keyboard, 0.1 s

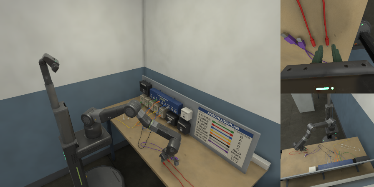R 152 1009 882, -20 92 33, -86 0 -51, 24. Base. Camera 1053, -1 45 89, 100 3 0

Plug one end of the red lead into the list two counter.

> f8
